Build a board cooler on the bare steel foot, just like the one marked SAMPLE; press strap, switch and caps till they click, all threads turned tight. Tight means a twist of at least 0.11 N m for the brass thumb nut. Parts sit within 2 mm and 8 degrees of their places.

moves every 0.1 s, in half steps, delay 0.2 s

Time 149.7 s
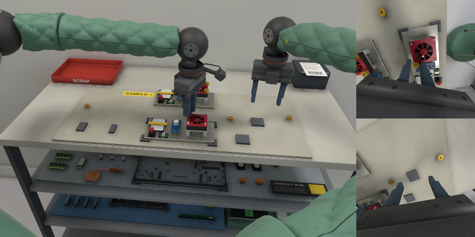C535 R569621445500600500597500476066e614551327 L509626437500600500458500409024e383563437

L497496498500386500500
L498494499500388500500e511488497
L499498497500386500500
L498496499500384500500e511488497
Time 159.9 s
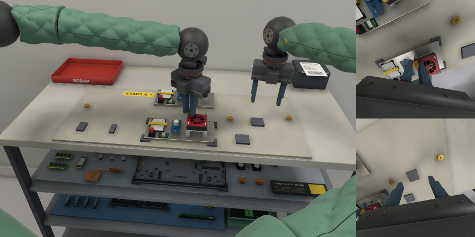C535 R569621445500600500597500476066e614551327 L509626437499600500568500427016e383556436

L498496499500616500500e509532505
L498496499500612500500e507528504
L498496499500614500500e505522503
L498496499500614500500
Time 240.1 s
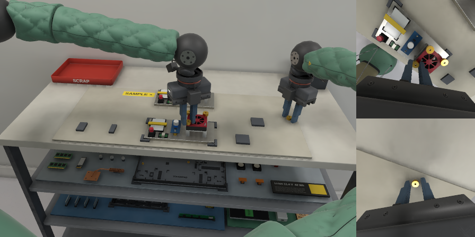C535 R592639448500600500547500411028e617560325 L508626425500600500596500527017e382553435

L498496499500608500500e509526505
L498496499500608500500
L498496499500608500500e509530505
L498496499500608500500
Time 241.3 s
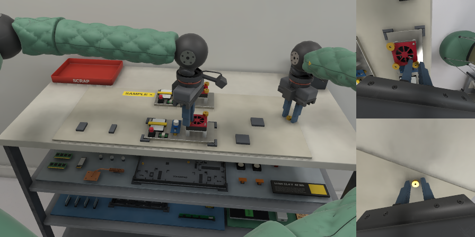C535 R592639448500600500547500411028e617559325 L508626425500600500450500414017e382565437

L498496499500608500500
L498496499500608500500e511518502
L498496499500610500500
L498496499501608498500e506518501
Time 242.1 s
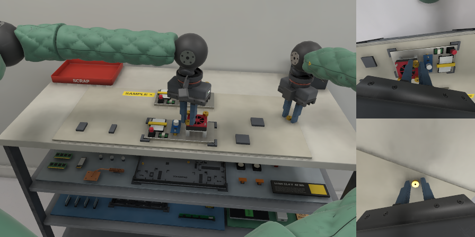C535 R592639448500600500546500411028e617560325 L508626425500600500414500551016e382571438

L497496498500612500500
L497496498500604500500
L498498499500564500500
L498498499500524500500
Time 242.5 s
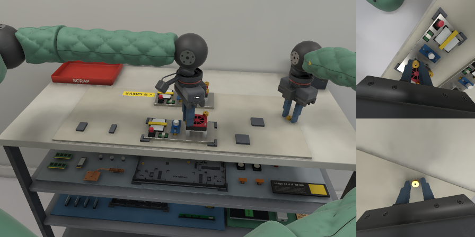C535 R592639448500600500547500411028e617559325 L508626425500600500476500597017e382573438

hold
hold
R498496499500500500480 L498498499500500500522
hold
hold
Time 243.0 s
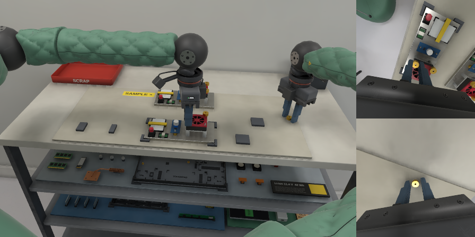C535 R592639448500600500547500411028e617559325 L508625425500600500496500600016e382574438

hold
hold
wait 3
R489480496500498500500 L497478498e503492499
R476462490500492500500 L496458500501496498500e501480498
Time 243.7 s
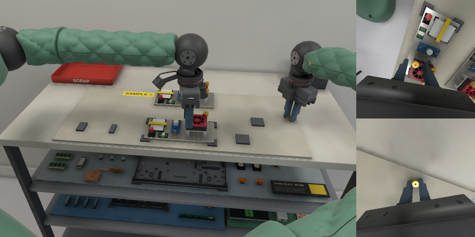C535 R592639448499600500547500411016e617559325 L508626425500600500496500600038e382574438

R450448482501474498500 L484446504501476498500
R426446472500456500500 L469450509500452500500
R409452469500448500500 L456460516500428500500
R406460467500446500500e493486512 L447468519500408500500e460480497
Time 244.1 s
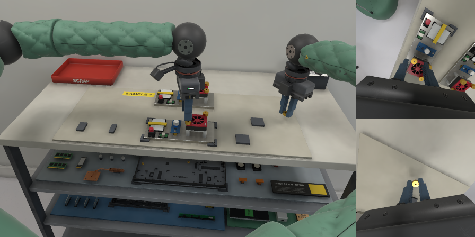C535 R585632446500600501558501418016e617557324 L506618426500600500484500599038e380570438

R401466467500444500500e491484515 L444472520500398500500e454476496
R400464464499444502500e489486519 L441474521500396500500e452480495
R400470464497444501500e488492523 L441478521500396500500e453486493
R400474464497444501500e486492527 L441478521500394500500e451484492
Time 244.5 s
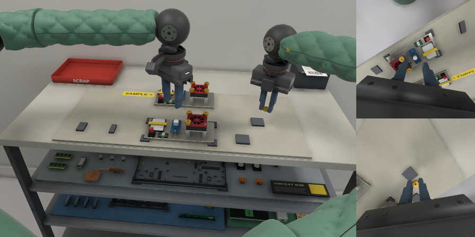C535 R566624439500600501585501447016e617553323 L495612430500600500427500568038e370564437

R400476464500444500500e484492530 L441482521500396500500e451486492
R399478466500444500500e483492532 L441484521499398502500e451486492
R399484466499446502500e480492537 L438484522500398500500e451486489
R402490465499448502500 L440488523500398500500e453488489
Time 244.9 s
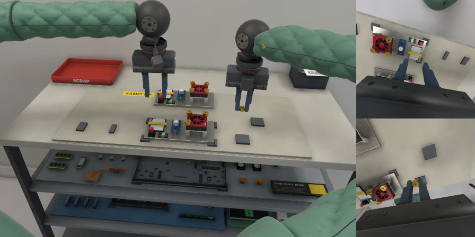C535 R545619432500600500599500486016e615551326 L483608435500600501400500497038e358560435

R410496467500454500500 L440488523500396500500e452490488
R426504472500466500500 L441490521500398500500e454490487
R450514482499482502500 L439492520500398500500e453494486
R471516490 L439496520500398500500e455494485
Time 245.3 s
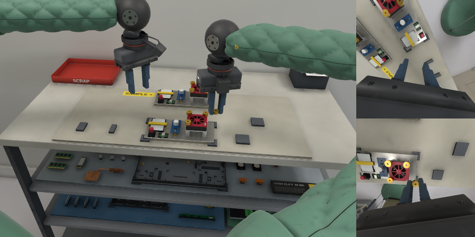C535 R525618425500600500598500522016e611548332 L470606440500600500429500429038e346555432

R489516496 L441502521500400500500e454496484
R495512497500500500500 L442506519500408500500e455500485
R498508496 L456512516500444500500e468508491
L474516508500480500500
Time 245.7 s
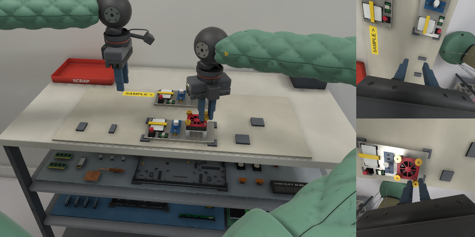C535 R520622423499600500596501526016e609549335 L458606444500600500496500400038e334552428

R500502500 L487514502
R500498500
hold
L498496499
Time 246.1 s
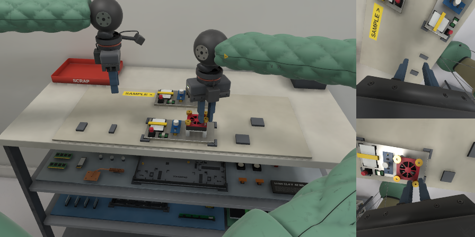C535 R520623424499600499596501527016e609549335 L453609446500600500512500401038e329553426

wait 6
R499498497
hold
hold
hold
hold
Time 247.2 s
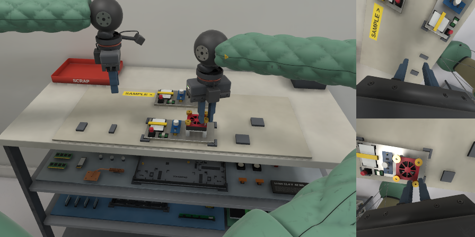C535 R520623423499600499596501527016e609550335 L453609446500600500512500401038e328553426

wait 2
R497498501
R496500500
R496502500
R498504499
R498506499
R499506497
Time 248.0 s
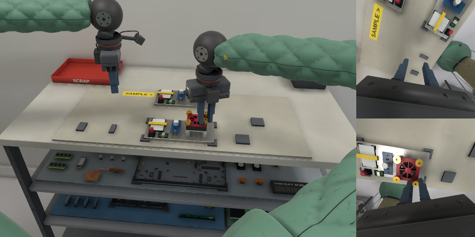C535 R520624424499600499596501527016e609550336 L453609446500600500512500401038e328553426

R498504499
R498502499501506498500
R498500499501546498500
R498500499500588500500e496494507
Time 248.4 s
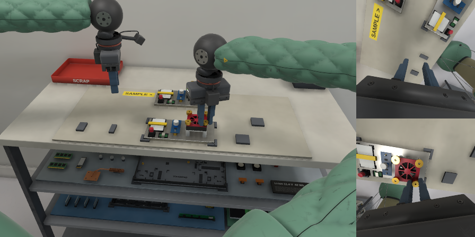C535 R520626423499600499597501526016e609551336 L453609446500600500512500401038e328553426

R498500499500608500500
R498500499500612500500e492488509
R497500498500612500500
R497500498500616500500e490486508
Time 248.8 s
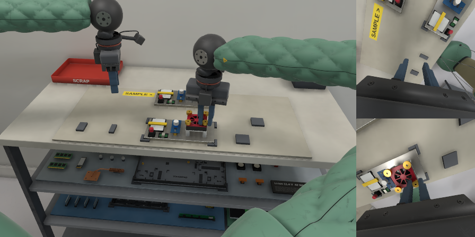C535 R520626424500600500594500465016e609549336 L453609446500600500512500401038e329553426

R497500498502614501500
R497500498500616500500e490486508
R497500498500616500500
R497498498500612500500e489484510
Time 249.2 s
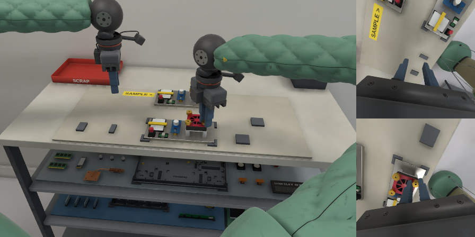C535 R520626423500600500536500407016e608545336 L453609446500600500512500401038e329554426

R497498498500612500500
R497498498500612500500e488486512
R497498498500612500500e487482511
R497498498500614500500
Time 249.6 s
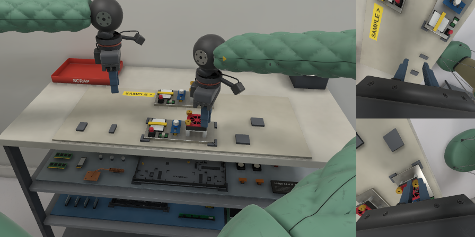C535 R520626423500600500455500410016e607541336 L453609446500600500512500401038e329553426

R497498498500614500500e486484512
R497498498500614500500
R498498499500612500500e483478513
R498498499500614500500
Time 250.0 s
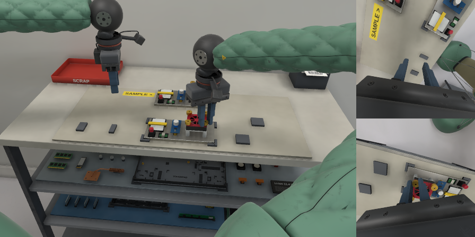C535 R520626423500600500404500473016e605536335 L453609446500600500512500401038e329553426

R498498499501614498500e480476514
R498498499500614500500
R498498499500612500500e478476513
R498498499500612500500
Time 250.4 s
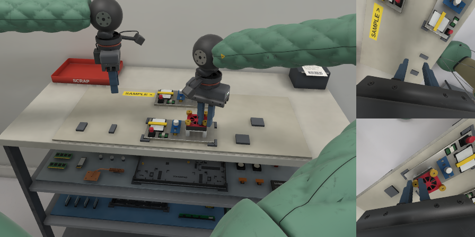C535 R520626423500600500416500554016e602531336 L453609446500600500512500401038e328553426

R498498499500614500500e476472513
R498498499498614499500
R498498499498612499500
R498498499500606500500e473470514
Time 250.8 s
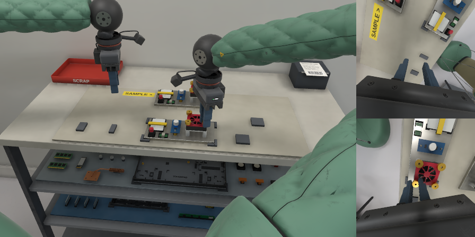C535 R520626423500600500483500598016e599524335 L453609446500600500512500401038e329553426

R498498499500566500500
hold
R499498497500504500500
hold
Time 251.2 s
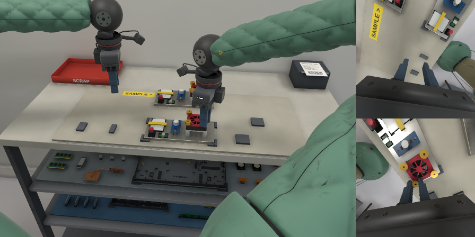C535 R520626423499600500542500591016e595517336 L453609446500600500512500401038e329553426

hold
R499498497500500500510
R499498497500500500508
hold
hold
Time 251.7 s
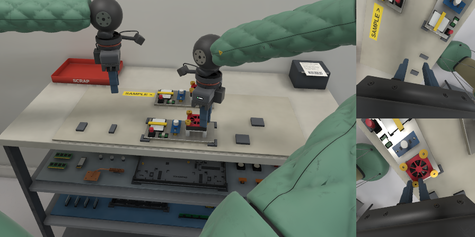C535 R520626423499600500543500590016e595517335 L453609446500600500512500401038e328553426

R498496499500492500500
R498496499500454500500
R498498499500412500500
R499498497500390500500e515542514
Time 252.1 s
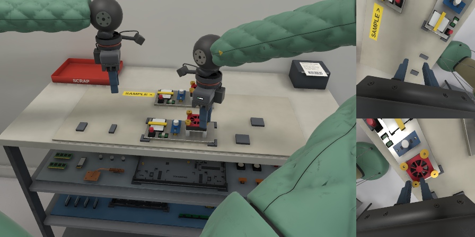C535 R520626423499600500538500593024e595518335 L453609446500600500512500401038e328553426

R499498497501386498500
R498496499501384498500
R498498499500386500500e512538514
R498498499500388500500
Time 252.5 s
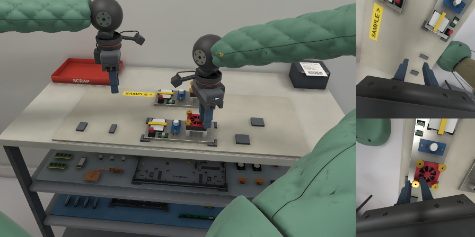C535 R520626423500600500460500592024e599524336 L453609446500600500512500401038e329553426

R498498499500386500500e509532512
R499496497500386500500
R498496499500386500500e510534511
R499498497500388500500e507530511
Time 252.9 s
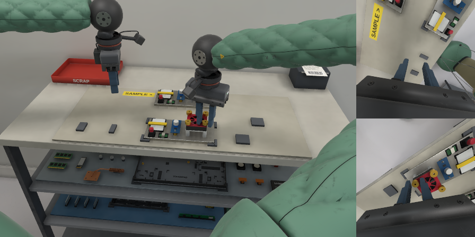C535 R520626423501600500405501532024e602531336 L453609446500600500512500401038e328553426

R498498499500388500500
R498496499500386500500e506528510
R498498499500388500500
R498498499500386500500e506526510
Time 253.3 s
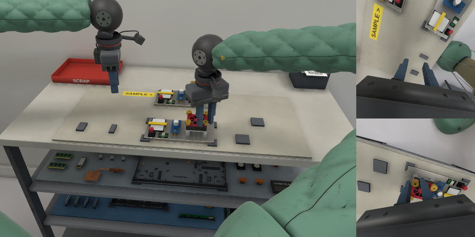C535 R520626423501600500413501452024e605537336 L453609446500600500512500401038e328553426

R499498497500384500500
R497496498500388500500e504522509
R497498498500388500500
R498496499500388500500e503526511
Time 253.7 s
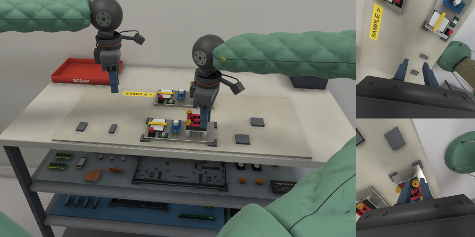C535 R520626423501600500478500403024e607541336 L453609446500600500512500401038e328553426

R499498497500386500500e504526509
R498496499500388500500e501520510
R498498499500386500500
R498498499500388500500e500522512
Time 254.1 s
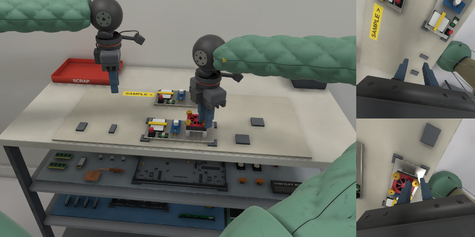C535 R520626423500600501557501418024e608545336 L453609446500600500512500401038e328553426

R498498499500386500500
R498496499500384500500e500520512
R499498497500392500500
R497496498500432500500
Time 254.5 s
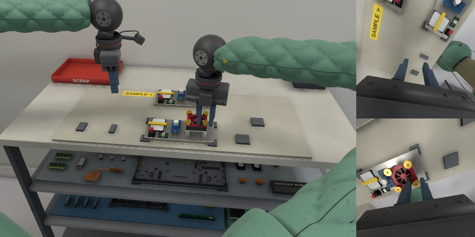C535 R520626423499600500599501486024e609549336 L453609446500600500512500401038e328553426

hold
R498496499501496498500
hold
hold
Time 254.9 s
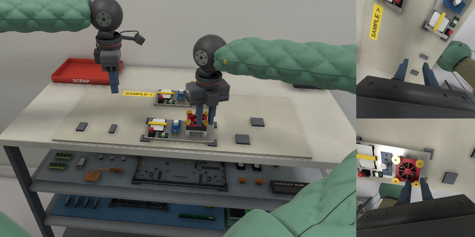C535 R520626423499600500596501527024e610552336 L453609446500600500512500401038e328553426

R498496499500500500483
hold
hold
hold
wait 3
